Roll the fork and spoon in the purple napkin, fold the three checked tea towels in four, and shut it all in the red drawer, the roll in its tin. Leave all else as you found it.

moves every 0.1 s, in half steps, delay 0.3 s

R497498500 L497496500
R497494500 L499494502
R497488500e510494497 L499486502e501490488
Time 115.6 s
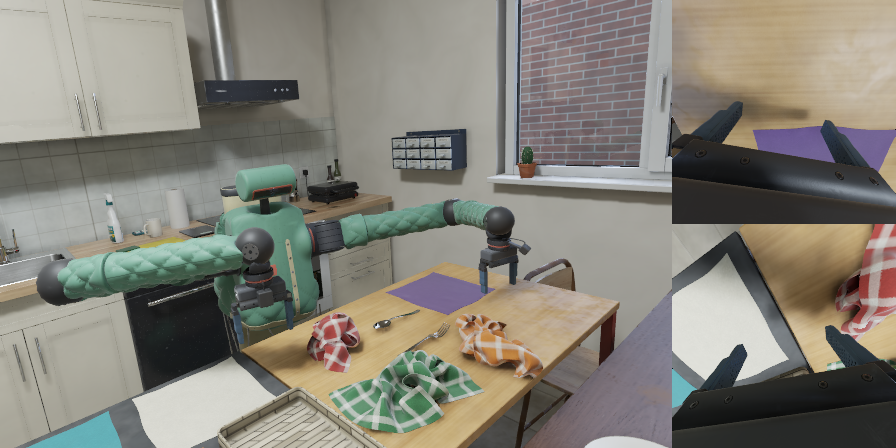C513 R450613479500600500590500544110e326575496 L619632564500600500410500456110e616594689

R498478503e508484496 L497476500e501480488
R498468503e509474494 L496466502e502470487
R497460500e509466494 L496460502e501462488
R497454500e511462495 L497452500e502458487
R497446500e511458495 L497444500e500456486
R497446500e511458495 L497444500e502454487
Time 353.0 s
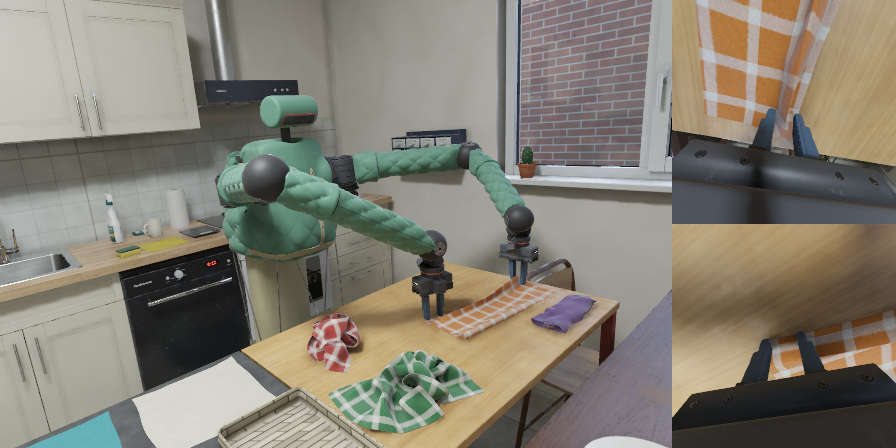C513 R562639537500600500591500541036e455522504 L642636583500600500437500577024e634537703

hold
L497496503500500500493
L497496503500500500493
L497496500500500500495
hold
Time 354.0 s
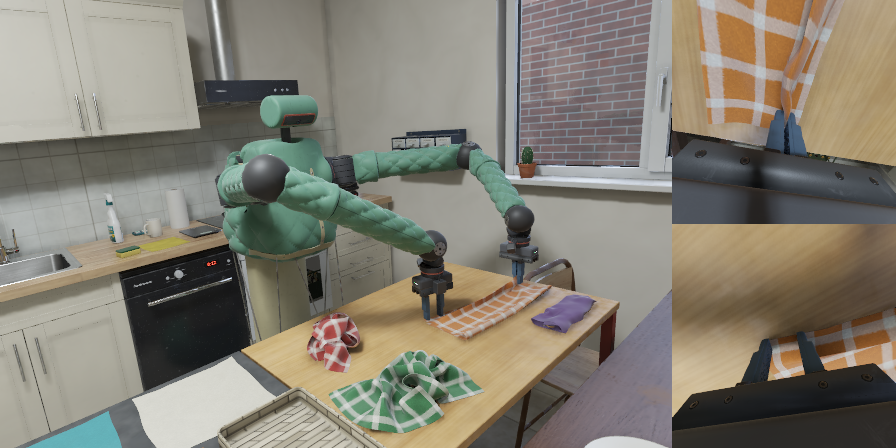C513 R562639537500600500591500541036e455522504 L642636583500600500437500577003e634537703

hold
hold
R497500500
R497502500
hold
hold
R497504500
hold
hold
R497502500500500500496
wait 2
R496504501501500502497
R496504501501500502490
hold
R496502501498500501505
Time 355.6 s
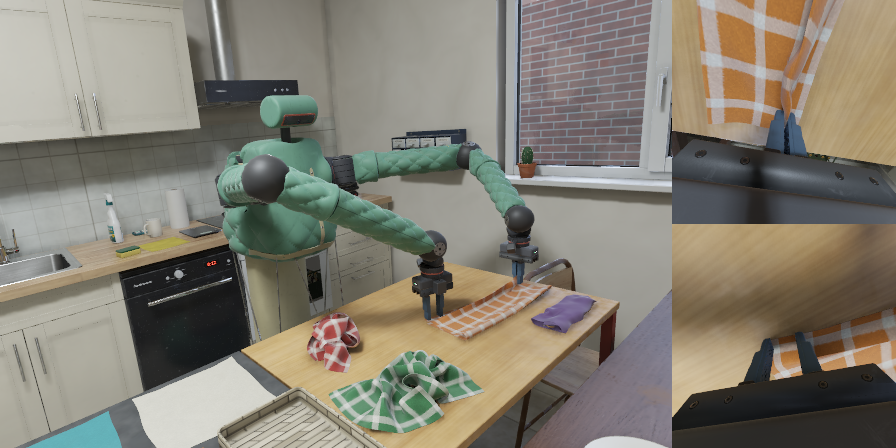C513 R562639537501600500591500541032e455522504 L642636583500600500437500577003e634537703

hold
hold
R496504501
R497504500500500500495
hold
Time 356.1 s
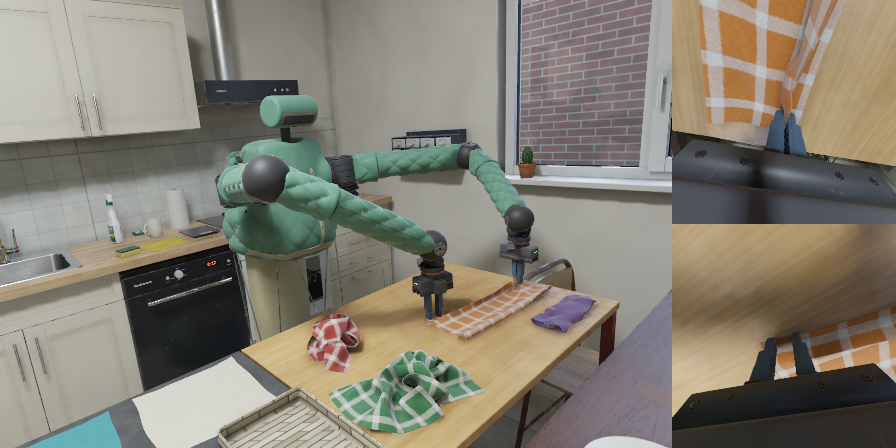C513 R562639537500600500591500541027e455522504 L642636583500600500437500577003e634537703

R496502501
hold
R494504500501500502496
hold
R494504500500500503497
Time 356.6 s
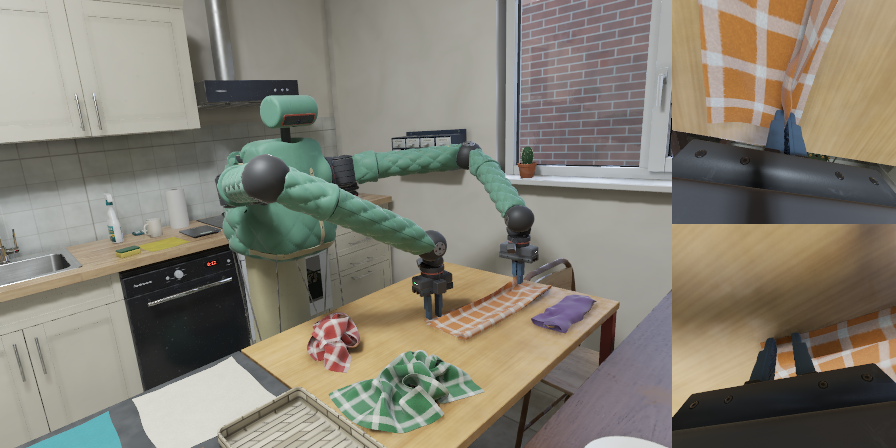C513 R562639537501600500591500541022e455522504 L642636583500600500437500577003e634537703

hold
R497502500500500500497 L498498501
R494504500500500500500
R494504500
hold
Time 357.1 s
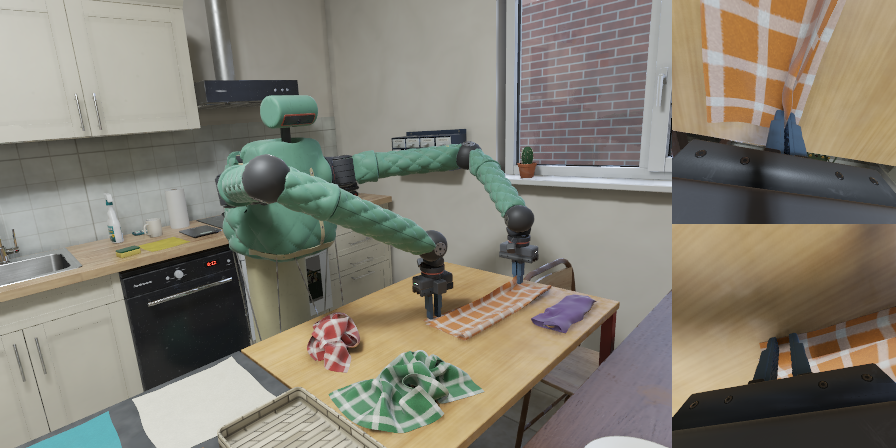C513 R562639537500600500591500541016e455522504 L642636583500600500437500577003e634537703

R494504500500500503496
hold
R496504498500500500497
hold
R494502500500500500495
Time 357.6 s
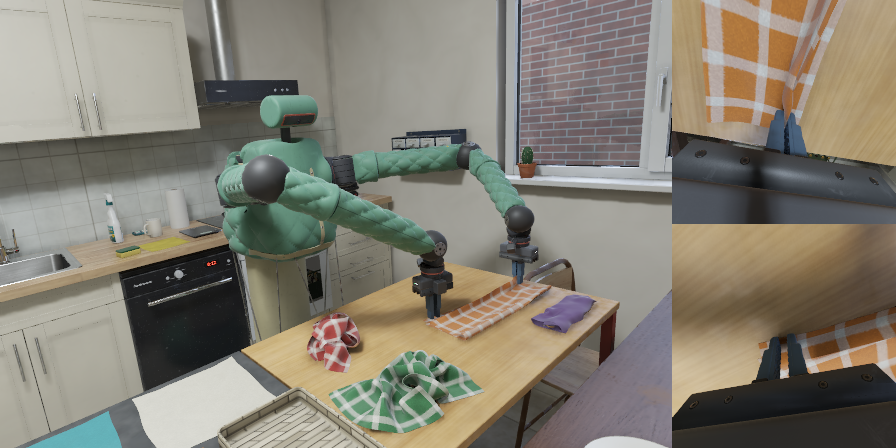C513 R562639537500600500591500541011e455522504 L642636583500600500437500577003e634537703

hold
R497504500
hold
hold
hold
hold
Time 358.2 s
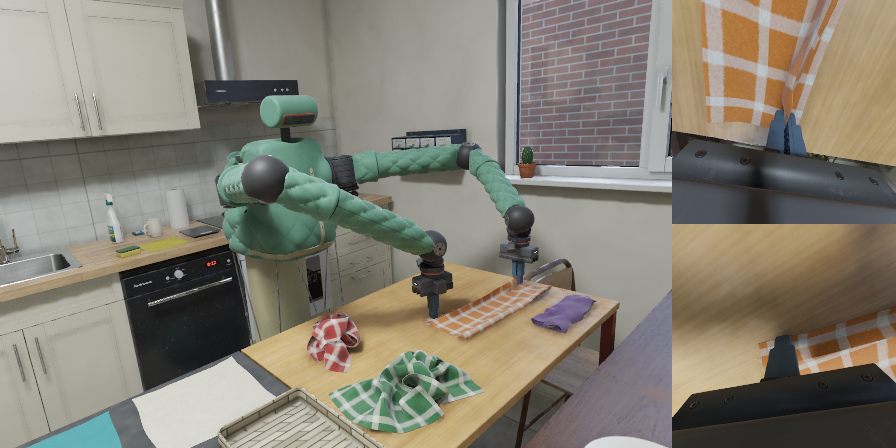C513 R562639537500600500591500541000e455522504 L642636583500600500437500577003e634537703

hold
R496502501
hold
hold
R497504500
hold
hold
R496502501
hold
R497504500
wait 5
R496502501
hold
hold
R496504501
hold
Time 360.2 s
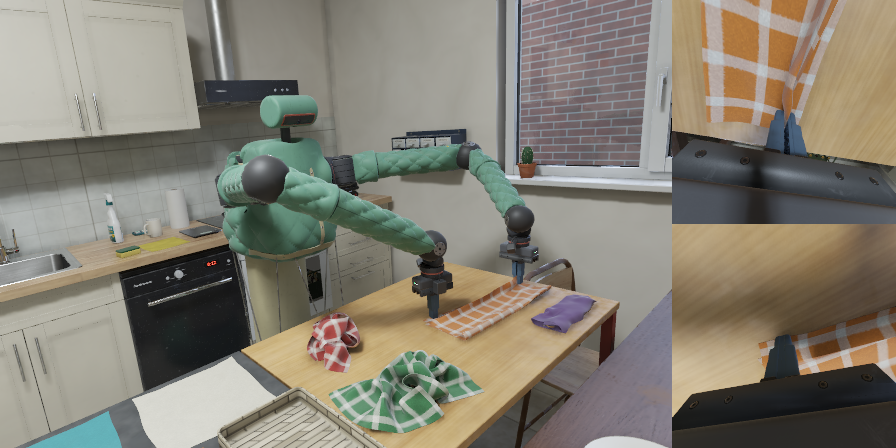C513 R562639537500600500591500541000e455522504 L642636583500600500437500577003e634537703

hold
hold
hold
hold
R497502500
hold
R496504501
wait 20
R498490501501510502510
R498484501501520502520
R500478500501524502500
R500476500500526500516
R503480500500530500500
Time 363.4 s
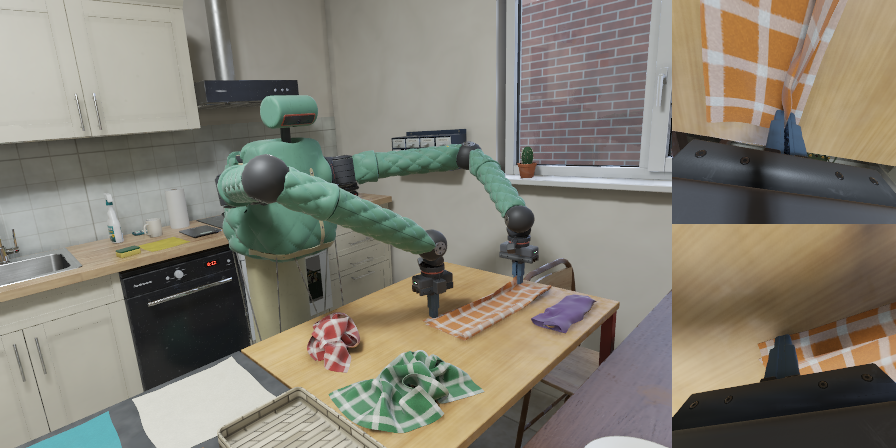C513 R562638537500600500593500537000e455522504 L642636583500600500437500577003e634537703

R506490500500534500504
R506496500499534498500
R506498500499536498505e521502508
R507496499499536498500
R507494499499536498504
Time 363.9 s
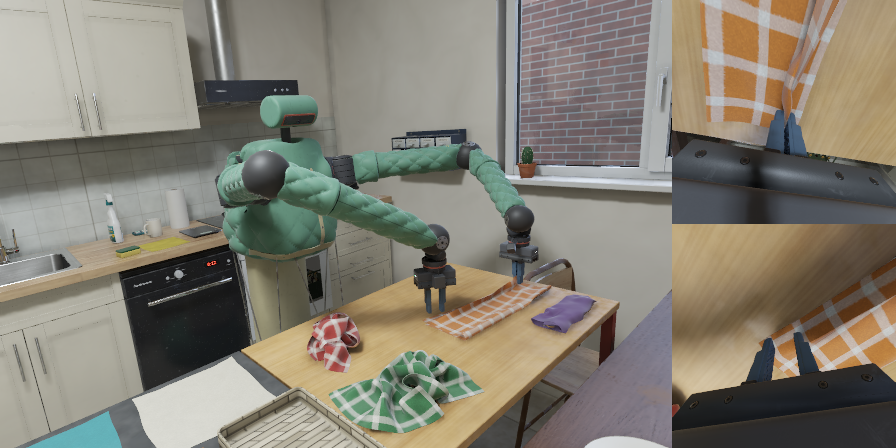C513 R563634537499600500599500513028e455520505 L642636583500600500437500577003e634537703

R507496499499536498500
R506496500499536498504
R506496500499536498500
R506494498499536498504
R507494499499536498500e522504510
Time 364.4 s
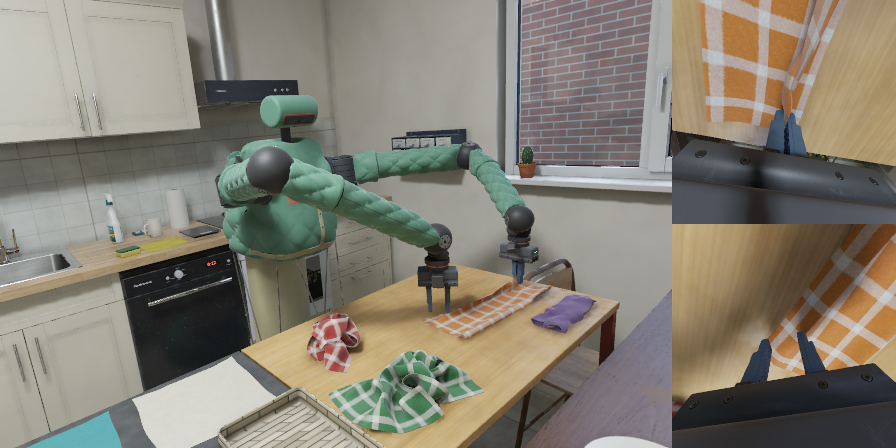C513 R566634537501600499597499476041e458517506 L642636583500600500437500577003e634537703

R506496500499536498504
R506496500499536498500
R506496500499536498505
R507496499499536498500
R507494499499536498504
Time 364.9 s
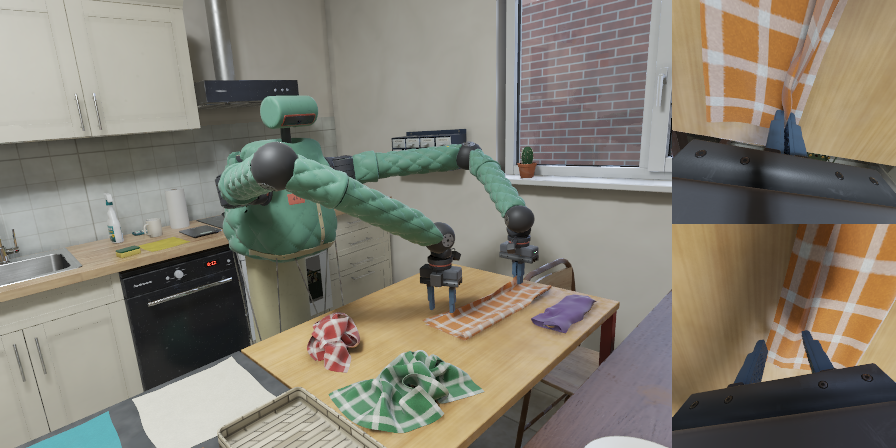C513 R568633536501600498585498448049e460515508 L642636583500600500437500577003e634537703

R507494499499536498500e522504510
R506496500499534498504
R506496500499536498500
R504496499500534497500
R502504499500520497500
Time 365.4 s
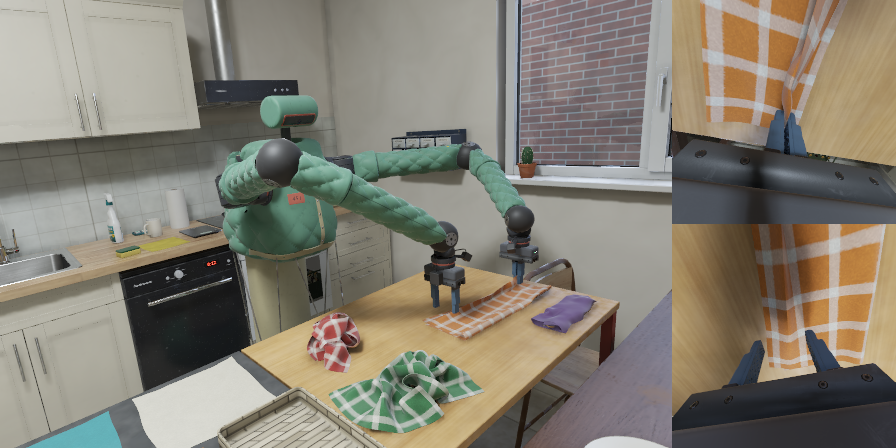C513 R571633536501600497563497422058e463514510 L642636583500600500437500577003e634537703

R497514500
R498518501500502500500
R498518501
R498518501
R497516500
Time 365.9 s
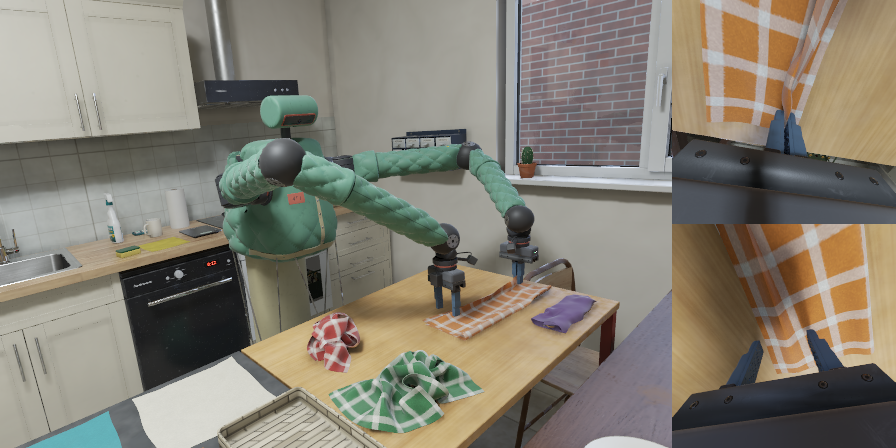C513 R572635536502600496544496410062e465514511 L642636583500600500437500577003e634537703

R496510501e518518505
hold
hold
hold
R497500500
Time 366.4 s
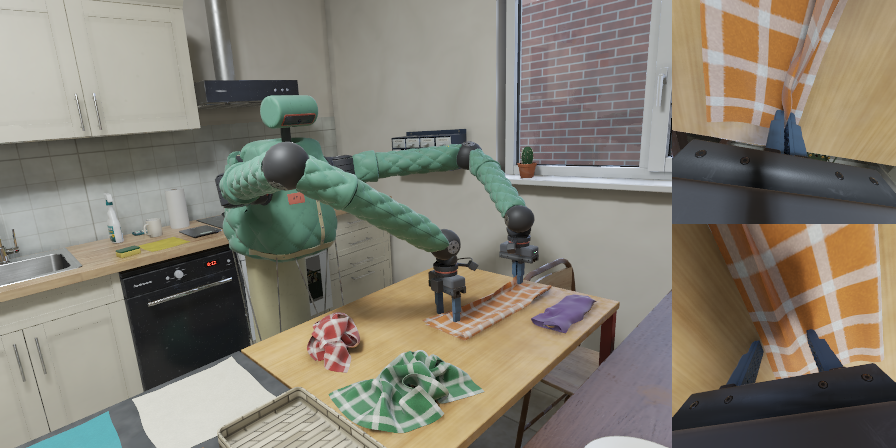C513 R572639536502600496543496410062e467516511 L642636583500600500437500577003e634537703

R496498501498498501492
hold
R497498500499500498500
R497496500
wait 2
R497498500500500500492
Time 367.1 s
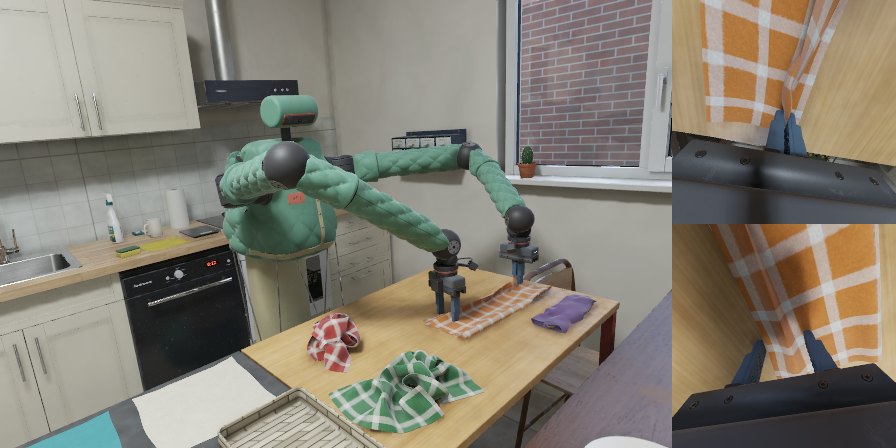C513 R572639536501600496544496410054e467515511 L642636583500600500437500577003e634537703

hold
hold
hold
R498496501500500500492
hold
hold
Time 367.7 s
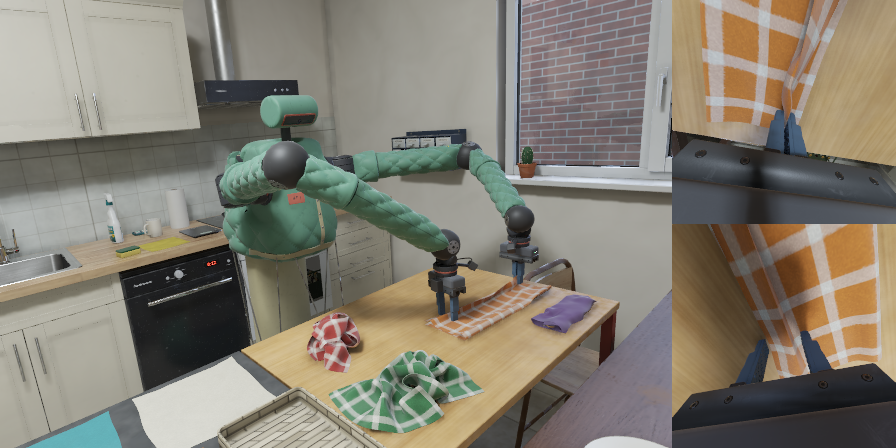C513 R572639536501600496544496410046e467515511 L642636583500600500437500577003e634537703

hold
R497498500500500500496
hold
R496498501500500500496
R496494501
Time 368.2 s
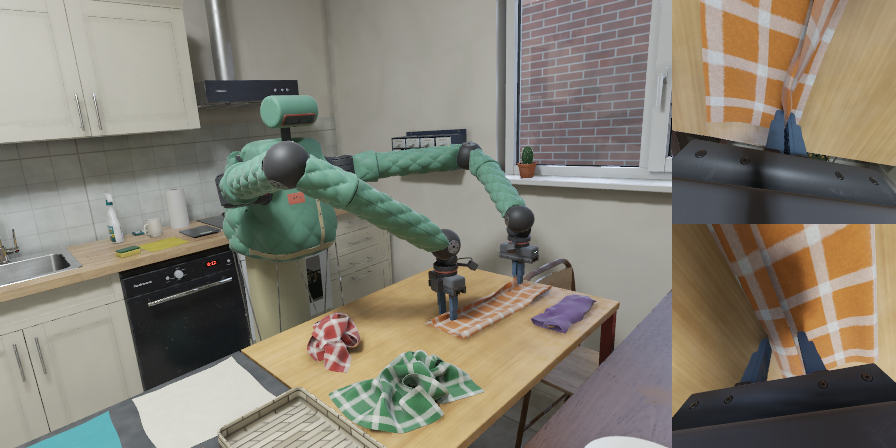C513 R572639536501600496544496410038e467515511 L642636583500600500437500577003e634537703

R497492500500500500494
hold
hold
R496496501
R496496501499500498492
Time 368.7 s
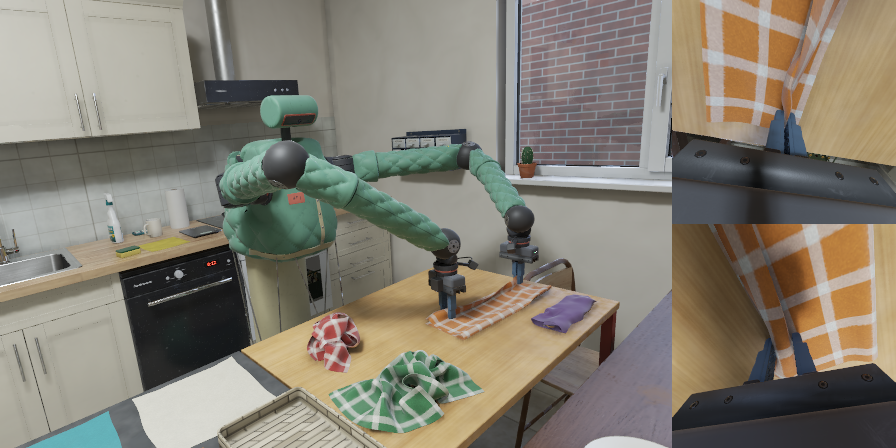C513 R572638536501600496544496410024e467515511 L642636583500600500437500577003e634537703

hold
hold
hold
R498496501500500500492
hold
R497498500
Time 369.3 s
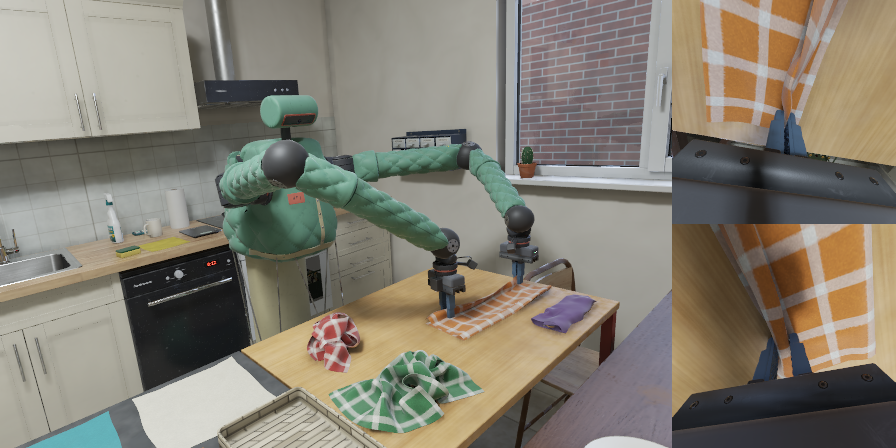C513 R572638536502600495544495410017e466515511 L642636583500600500437500577003e634537703

hold
R497498500500500500494
R497496500500500500494
R497496500500500500495
R497496500500500500495
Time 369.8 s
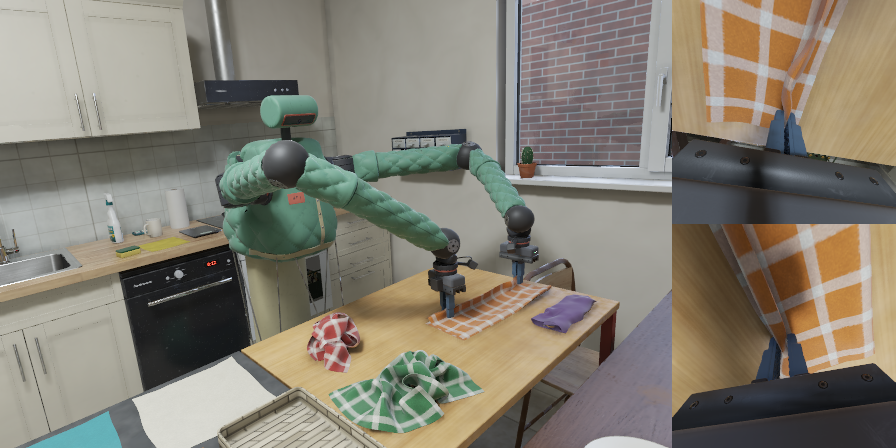C513 R572638536501600496544495410010e467515511 L642636583500600500437500577003e634537703

R496498501500500500495
hold
hold
R497496500
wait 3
R499494498500498500500 L499494498
R502492496 L500492497
R502490493500498500500 L502488496
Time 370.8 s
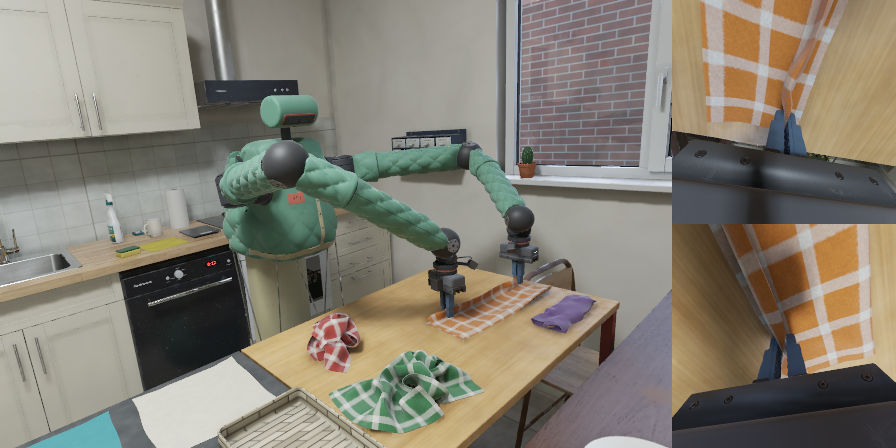C513 R572638536501600496544496410009e466515511 L642636583500600500437500577003e634537703

R502488493503496500500 L502486493
R505484490503496500500 L505484490
R505482488503494500500 L506482489
R507480486501494502500 L508482488
R507480486501494502500 L508482488
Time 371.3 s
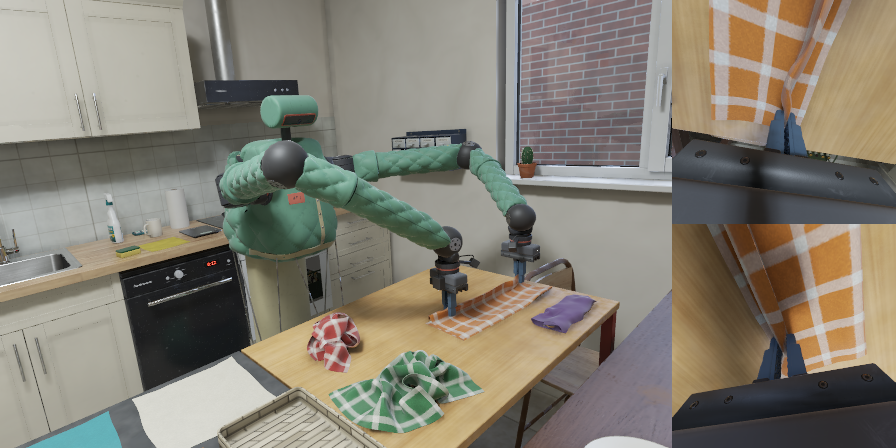C513 R573636534501600497546497411009e466515511 L643635582499600500437499577003e634537702

R508482488503494500500 L506482489500500497500
R507482486503494500500 L506482489
R505484488 L505484490
R505484490500496500500 L503486492
R502488493500496500500 L503490495
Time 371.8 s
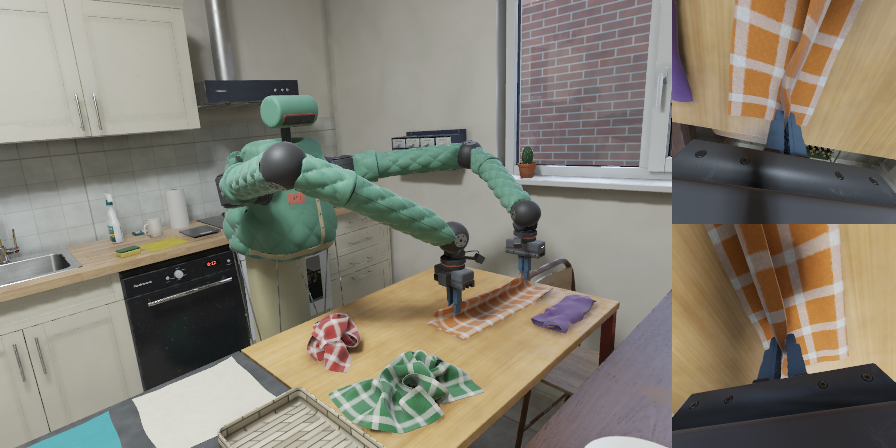C513 R576632531500600499551499414009e465516510 L646631578500600500437500577003e634536700

R500490494 L502490496
hold
hold
hold
hold
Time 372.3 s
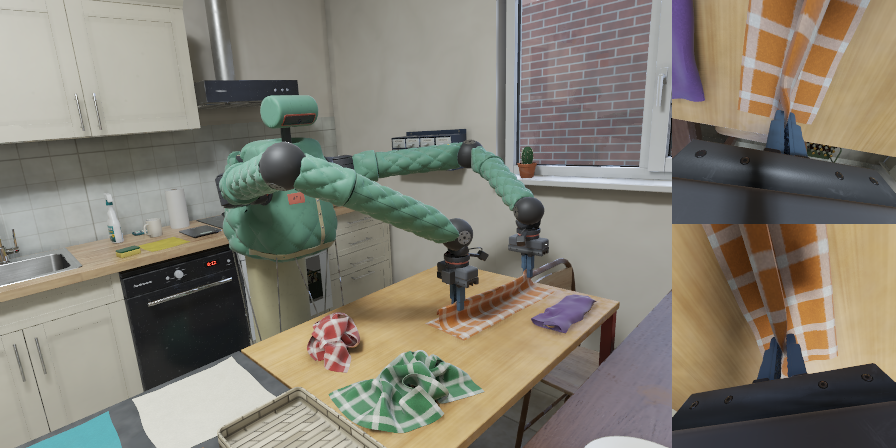C513 R577630529500600500553500415009e465516510 L647629576500600500437500577003e634535698

hold
L500496503
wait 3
R500492494500498500500 L500492497500502500500
R505488490 L503488492
R507486486500498500500 L506482489500502500500
R508484485 L508478485e498500467
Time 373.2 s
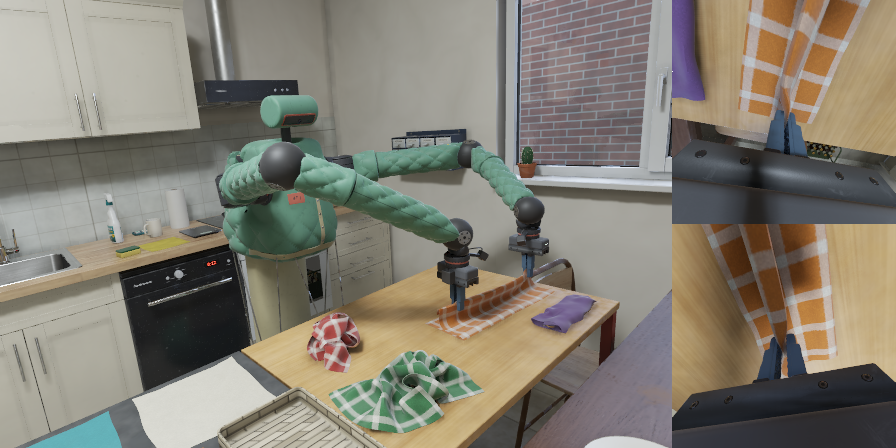C513 R577629529500600500553500415009e465516510 L647628577500600500437500577003e634535698

R513478481500498500500 L511474482499504498500e497492463
R516472476500496500500e521514508 L514470477500506497500e497494460
R517472474500496500500e524514509 L516466476502506499500
R520470472500496500500e524516509 L516466476
R520474474500496500500e525518510 L516468476500504500500
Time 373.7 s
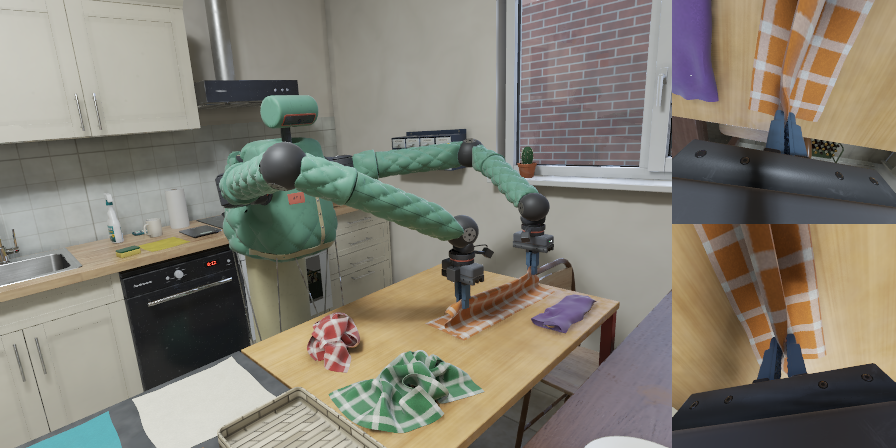C513 R580626525500600500555500416009e465516510 L650625573500600500439500579003e633533695

R519474473500496500500 L516470476500506500500
R522478470 L520474472
R522486470 L523482469
R523490466 L525486465
R525490465 L526486466
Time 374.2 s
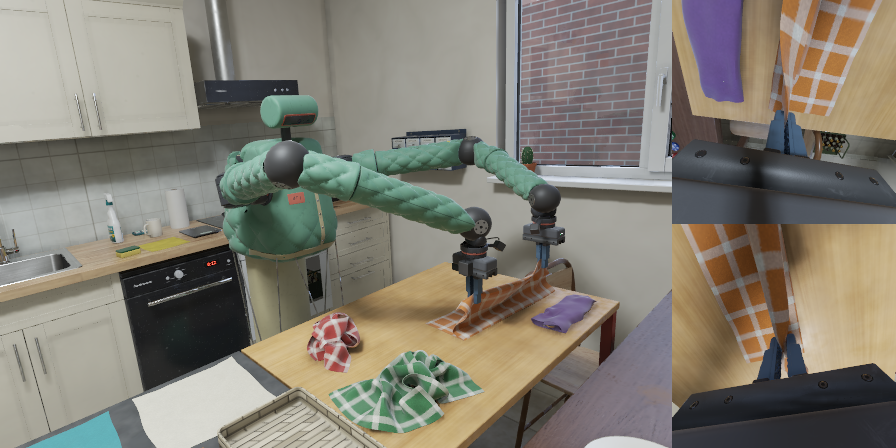C513 R586619517500600500558500418009e468515512 L655617566500600500442500582003e633531689

R525490465 L525486465e489510435
R522490470 L520488472e488508441
R505496490 L503496492
R488502511 L486504515
R479506521 L477510528
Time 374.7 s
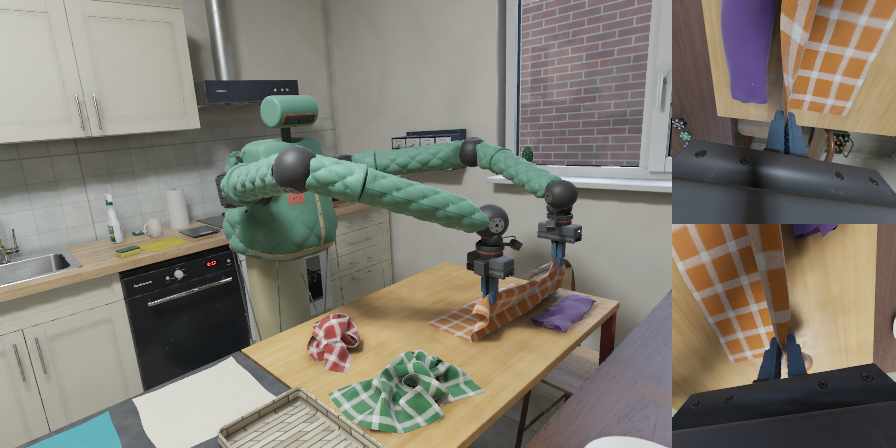C513 R594617508500600501558501418009e473519514 L662614557499600500443499582003e631531678

R477506523 L475512530
R479510524 L474514525
R480510523 L476514524500500500500
R479512521 L476514527e503514503
R480510520 L476514527e501508504
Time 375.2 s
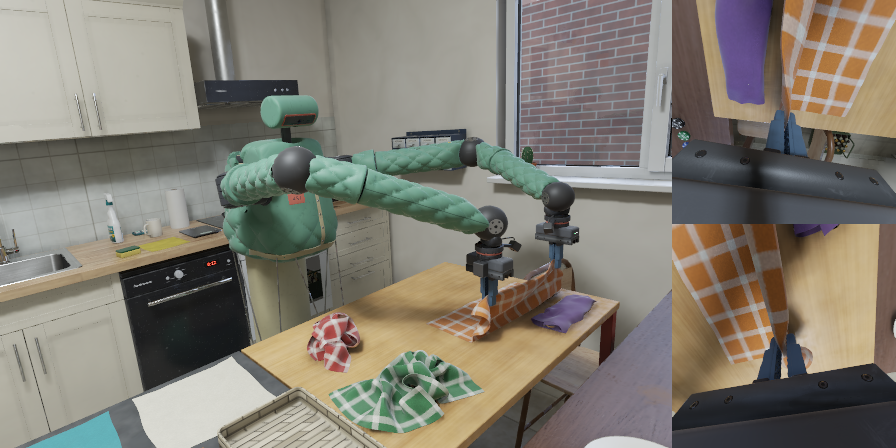C513 R592618510500600500558500418009e471519513 L660616560500600500443500582003e632531682

R482512521 L477516525
R482516521 L479520524
R482518519e514518504 L482522521
R480522520 L482524521
R482522519 L482524521
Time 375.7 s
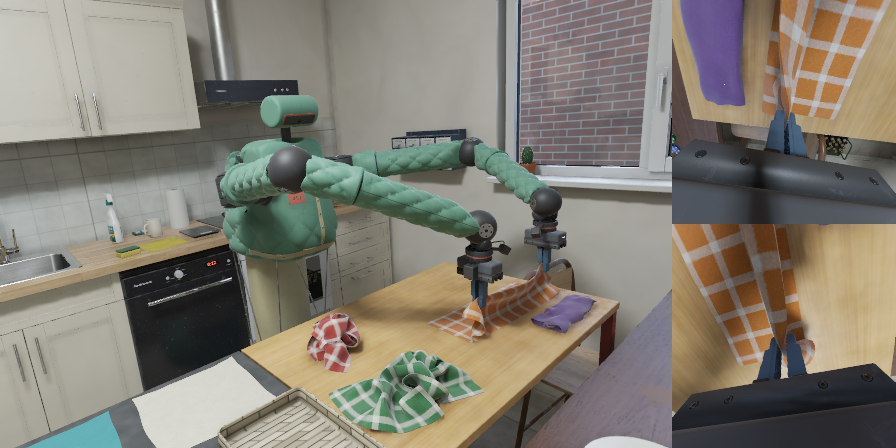C513 R588622515500600500558500418009e469518512 L654621566500600500443500582003e633532689

R482520519 L480522520
R485516516 L483518517
R486512515 L485514516
R489510512 L488510513
R491506508 L491506508
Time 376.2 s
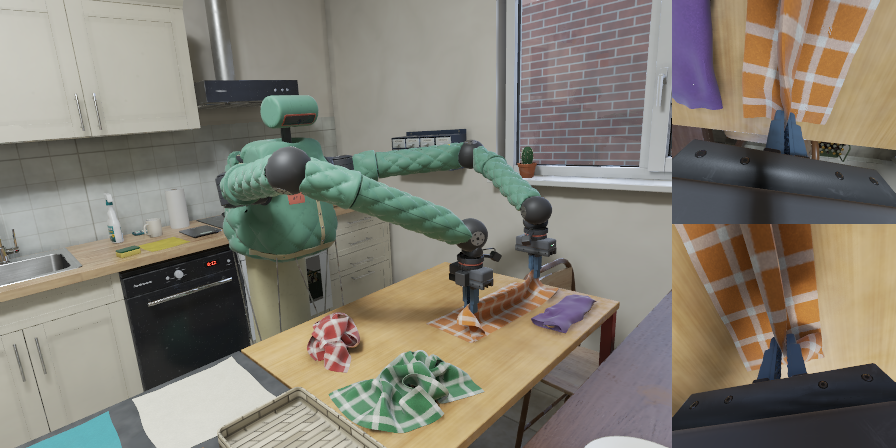C513 R584629521500600500558500418009e468519511 L650628572500600500443500582003e634535693

L495502504
hold
hold
hold
hold
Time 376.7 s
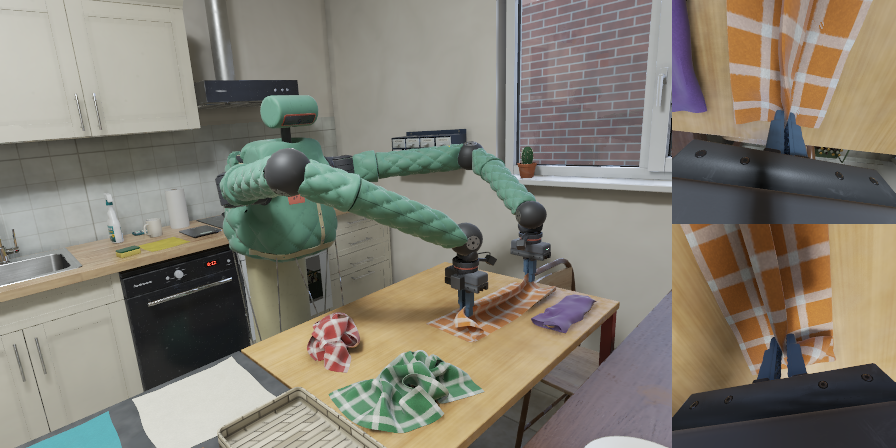C513 R582632523500600500558500418009e467520510 L648632575500600500443500582003e634536696

hold
R494498505500500500510 L492498507500500500510
R491500508500500500519 L489498509500500500524
R488500511 L488498511
R488500511499500498517 L488498511500500500527e499502487
R489500509 L489500512
R489500509500500500508 L489500512500500500509
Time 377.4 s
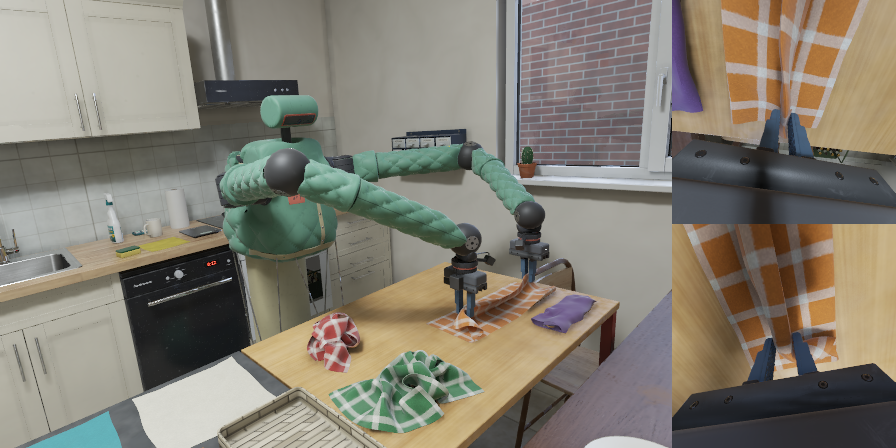C513 R581632524500600500558501418025e467520510 L647632576500600500443500582013e634537697

R489500509 L488498511
R491496508500500500508 L489494509502500499508
R492494507 L491494508
R491494508500500500508 L491494508500500500509
R491494508 L491494508
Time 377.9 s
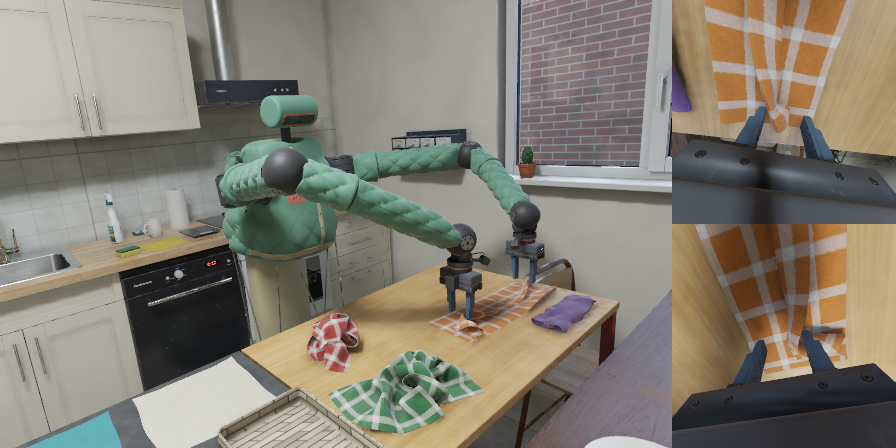C513 R579633527500600500558500418058e466519510 L645633579500600500443500582057e634536699

R492492507 L491492508
R494486500 L497486503
R498482494 L502480496
R499478490 L503478492
R499478490500500500497 L505478493500500500497
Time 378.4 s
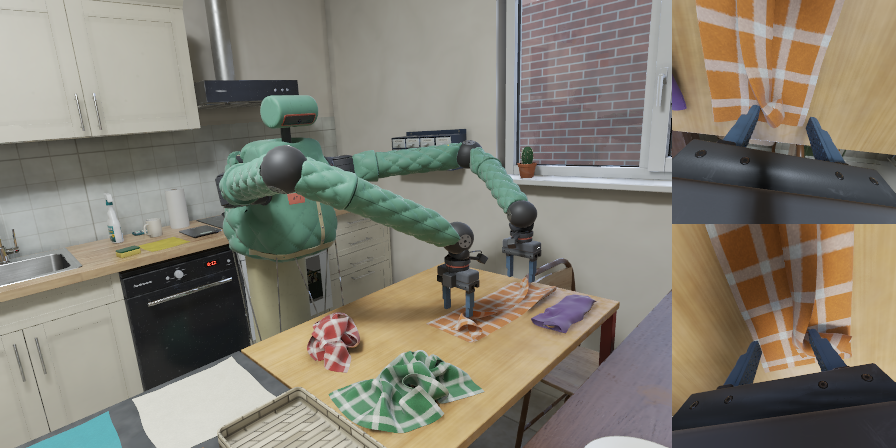C513 R577632528500600500558500419066e465518510 L643632581500600500443500582066e634535701

R499478493 L505478493
R499478493500500500496 L503478495
R499478493e512506505 L503478495
R501478492e512506505 L505476493
R501480492e511508504 L503476492
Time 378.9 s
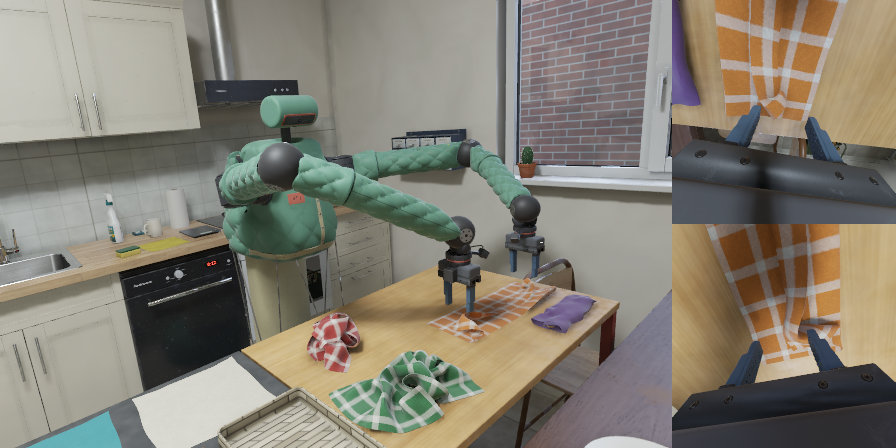C513 R578627526500600500558500418062e464516510 L645627579500600500443500582063e634534701

R499478490 L503478492
R498478491 L505478493500500500497
R499478493499500498497 L505478493
R501478492 L503478495
R501480492500500500500 L503480495
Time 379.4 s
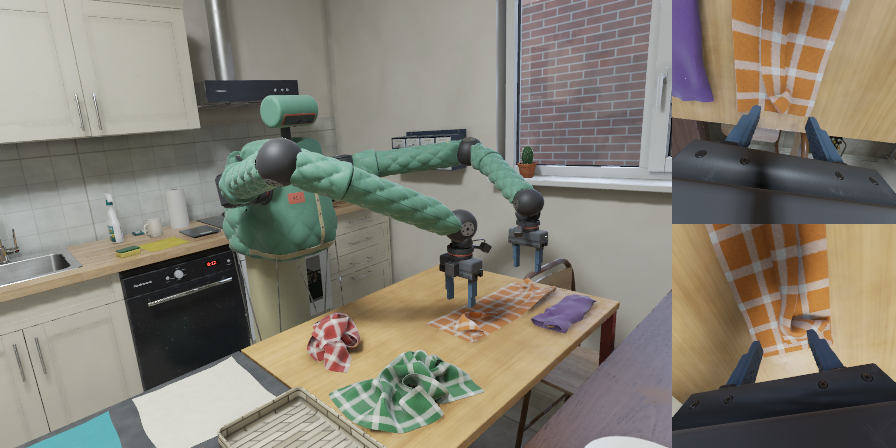C513 R578622523500600500558500418062e463513510 L647622577500600500443500582063e634532699

R499490487 L508490491e498498467
R500500484 L511498485e498506462
R500506482 L511502482e498512462
R501504480 L511504482502500499497
R501502483500500500497 L510502484
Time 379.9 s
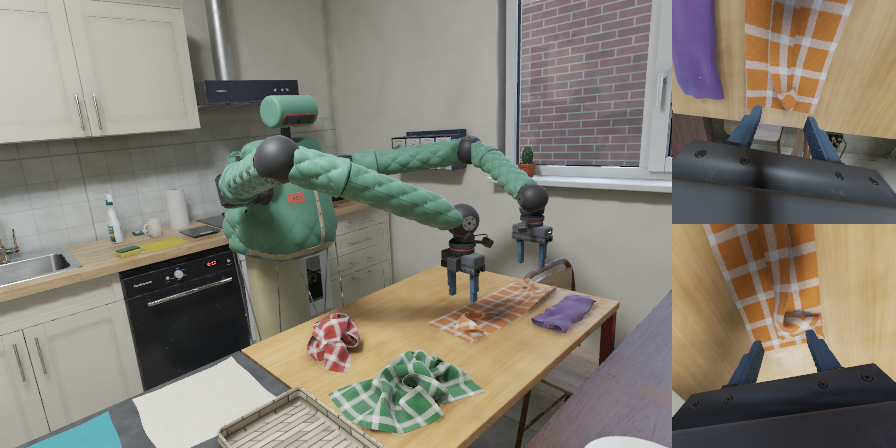C513 R579618521500600500558500418059e462512510 L649619574499600500442500582060e633531698

R500502484 L509502486499500498500
R500504484 L511502485
R500504482 L511504485
R501504480 L511502482
R501504480 L510502484
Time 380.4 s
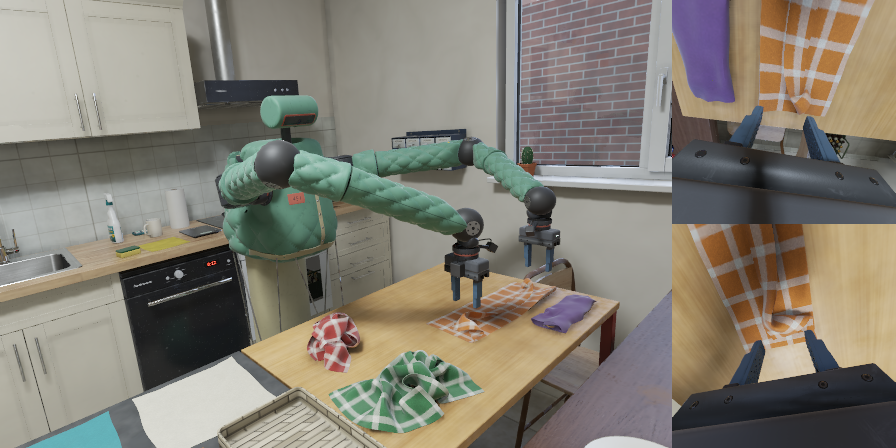C513 R580620516500600500558500418056e462514509 L653620570500600500442500582057e633532692

R501504483 L510502484500500500497
R501504483499500498497 L511504485
R501502483 L511504485e494510454
R500502484 L509502486e494508457
R499500490 L505498490e495512464
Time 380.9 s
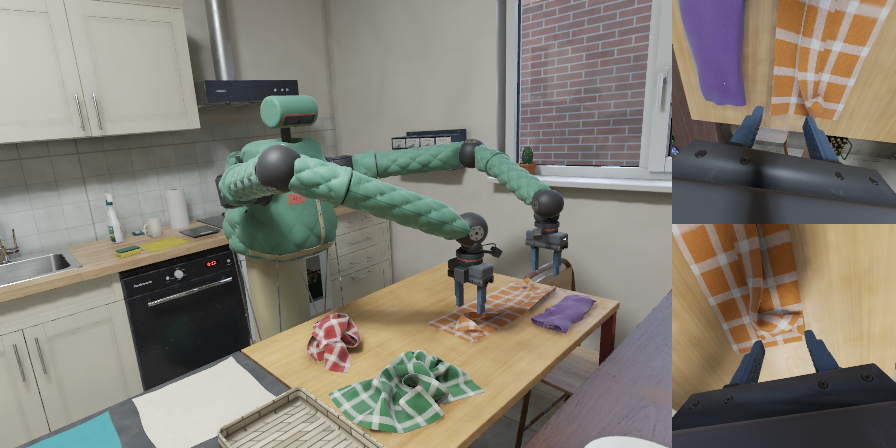C513 R581622511500600500558500418056e463517509 L656622565500600500443500582054e633533687

Le498518473
hold
hold
hold
L497496500
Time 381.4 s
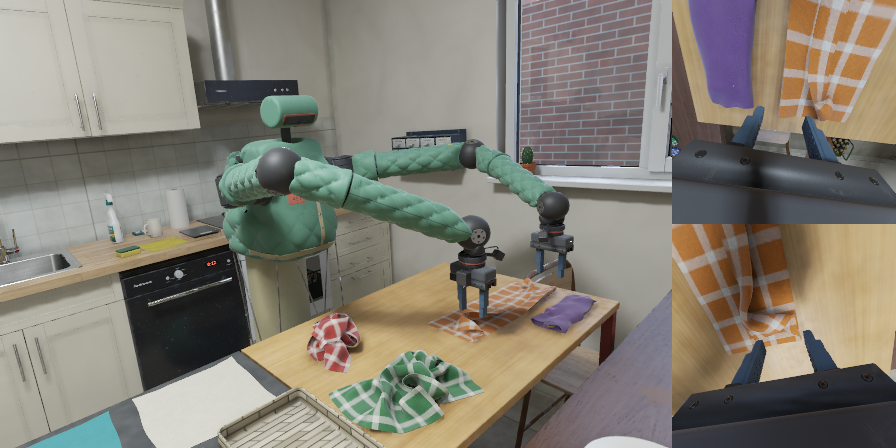C513 R582623508500600500558500418053e463518509 L659623562500600500443500582054e632534684

hold
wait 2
R503500503503500500500 L496498501
R507502505 L496502501503498500497
R511504509501500502500 L496506498
R516504510501498502497 L496506498501498502500
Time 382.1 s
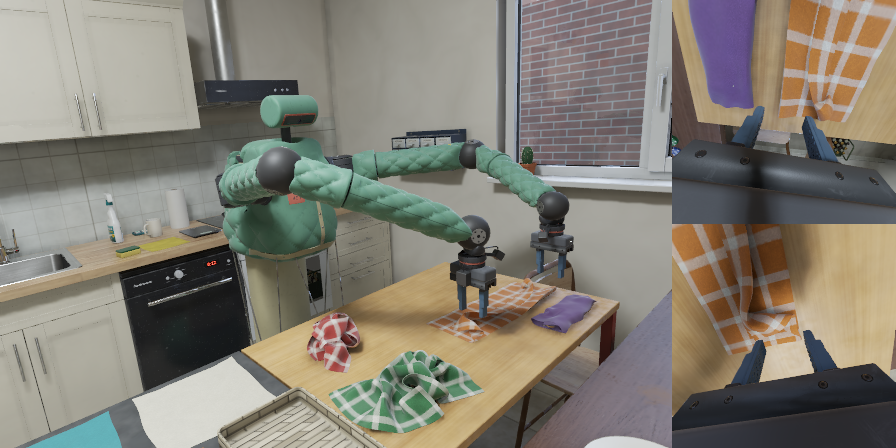C513 R582623508500600500558500418053e463518509 L658623562500600500443500582054e632534684

R521508511501498502500 L496508498503498503500
R523510514504498502500 L494510500504498502497
R527510516504498502500 L493512498504498502500
R527512516504498502496e554540525 L493514498504498502500
R527510516503498503500e553538528 L493514498504498502500
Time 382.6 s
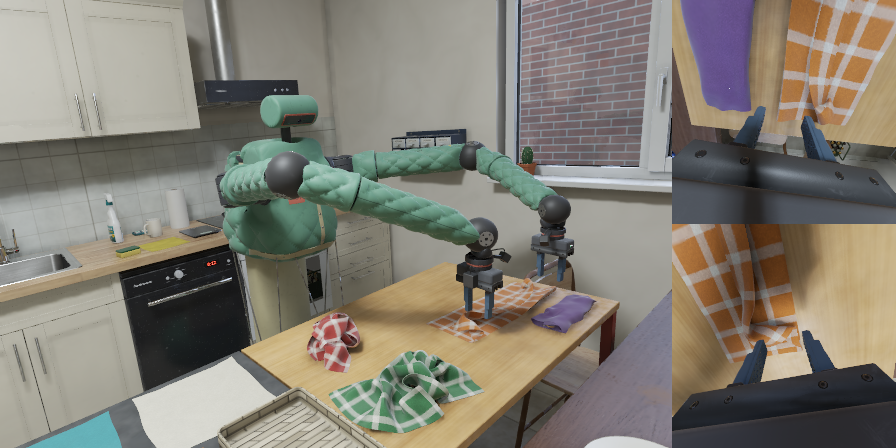C513 R586625510498600502559502419050e468521510 L658626562498600502441498581051e632535682

R524510516503498503500e549542526 L493514498503498503500
R514514509e538540520 L494514500501498502500
R503518503e525536513 L494514500500500500497
R496518498e522534510 L497512500500500500497
R496518498 L497514500
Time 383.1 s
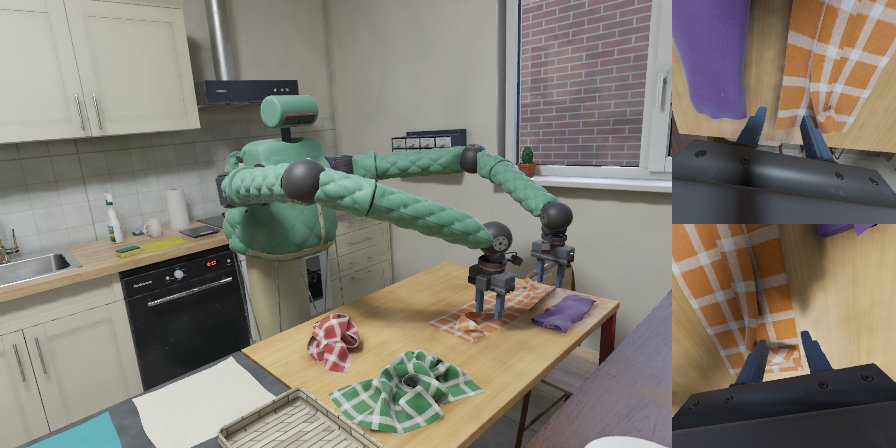C513 R595630514495600506560507420046e477527515 L657631561496600505440493580048e632538678

R499516498 L497514500
R500518500 L497516503
R498516501 L498512501
R497512503 L498508501
R497506500e518526511 L497504500e493512471
